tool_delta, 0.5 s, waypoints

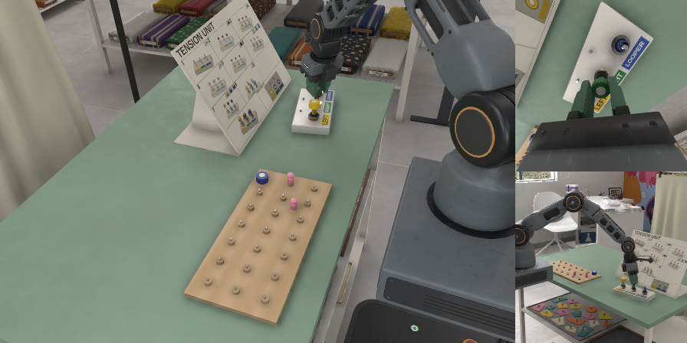R 137 613 1103, -8 98 19, 89 -1 46, 27. Base. Camera 701, -3 63 77, 100 4 0

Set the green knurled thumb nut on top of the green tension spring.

R499499502498498512515 B500500500
